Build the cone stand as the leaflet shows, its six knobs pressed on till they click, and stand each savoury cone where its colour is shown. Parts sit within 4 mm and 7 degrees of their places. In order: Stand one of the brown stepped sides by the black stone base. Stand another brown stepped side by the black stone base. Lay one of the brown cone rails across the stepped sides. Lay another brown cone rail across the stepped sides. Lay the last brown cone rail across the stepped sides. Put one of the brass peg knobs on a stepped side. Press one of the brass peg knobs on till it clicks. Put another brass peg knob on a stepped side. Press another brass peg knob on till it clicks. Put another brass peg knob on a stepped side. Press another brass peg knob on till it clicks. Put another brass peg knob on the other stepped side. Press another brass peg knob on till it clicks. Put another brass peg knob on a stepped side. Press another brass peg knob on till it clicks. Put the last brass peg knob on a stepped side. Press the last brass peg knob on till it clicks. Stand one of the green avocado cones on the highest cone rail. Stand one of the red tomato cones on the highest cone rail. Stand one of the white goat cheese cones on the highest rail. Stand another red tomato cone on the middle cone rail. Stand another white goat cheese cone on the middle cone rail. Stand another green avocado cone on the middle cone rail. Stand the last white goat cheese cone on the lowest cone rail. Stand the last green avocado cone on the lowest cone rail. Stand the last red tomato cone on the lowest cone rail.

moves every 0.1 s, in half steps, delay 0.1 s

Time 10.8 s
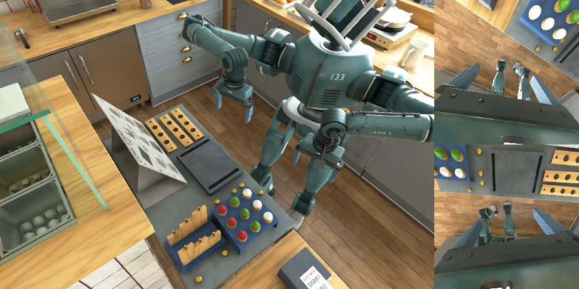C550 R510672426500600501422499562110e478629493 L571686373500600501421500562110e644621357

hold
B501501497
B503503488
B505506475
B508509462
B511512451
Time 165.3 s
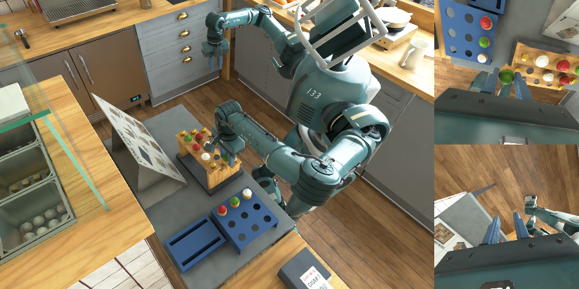C550 R497690518500600500596500528029e551654567 L503690393500600499443501582032e548630329

L467494578e453492567
L474510563e463502554
L483528538e475510532
L493536515
L497526503
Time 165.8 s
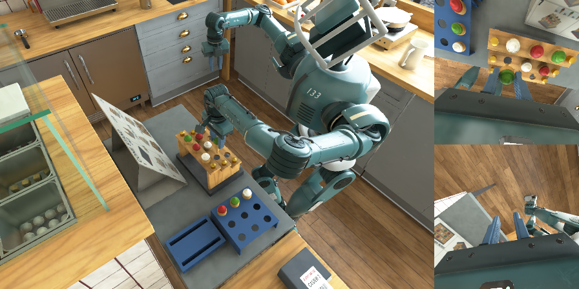C550 R497690518500600500596500528029e551653567 L496693409500600500441500581032e536628345

hold
hold
hold
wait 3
L499526501
L497554500500500497500
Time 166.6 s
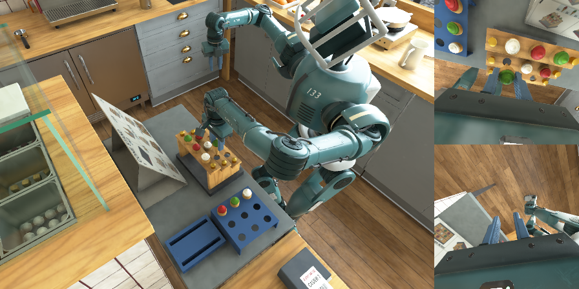C550 R497690518500600500596500528029e551653567 L496695409500600500441500581032e535630346

L499564499
L499558499
L501544501
L501530501e497508503
L500516500
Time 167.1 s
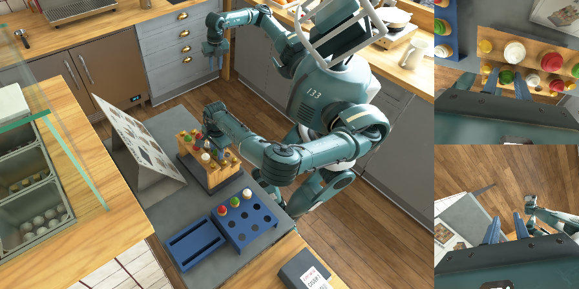C550 R497690518500600500596500528029e551653567 L496709409501600500441501581032e532638346

hold
hold
hold
L500500500500500500510
hold
hold
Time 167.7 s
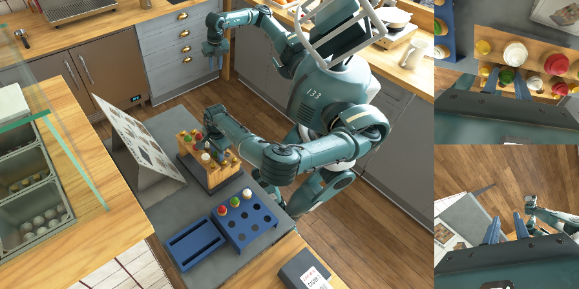C550 R497690518500600500596500528029e551654567 L496711409501600500441501581035e532638346

hold
L500486500
L500462500
L503440497
L506428492
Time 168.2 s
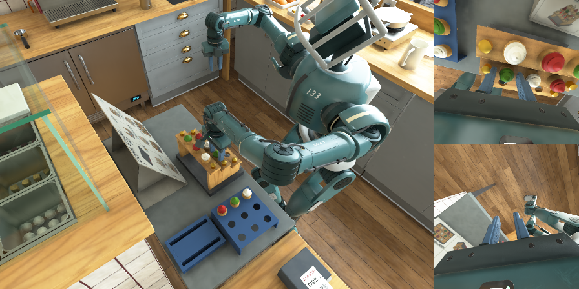C550 R497690518500600500596500528029e551654567 L496707409501600500441501581042e533636346

L518446478
L534482457e532486456
L547514439500502500500e543496440
L556532428
L561540422500504500500
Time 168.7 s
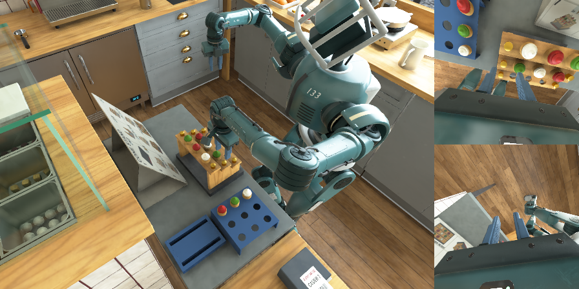C550 R497690518500600500596500528029e551653567 L503698401501600500442500581042e540631337

L564544420500504500500
L560542424
L554538432500502500500
L541534447
L525534468e527512482
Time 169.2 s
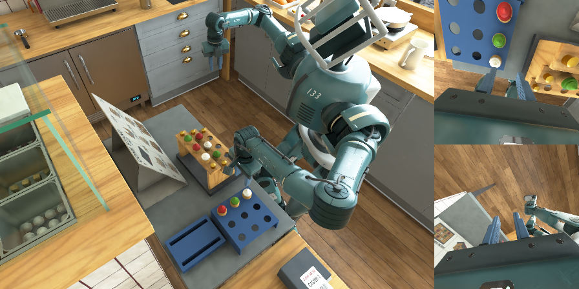C550 R497690518500600500596500528029e551654567 L519709380500600501444499583042e558638318

L512528486497502500500e509506492
Le500506497
L500502500500500500500
hold
hold
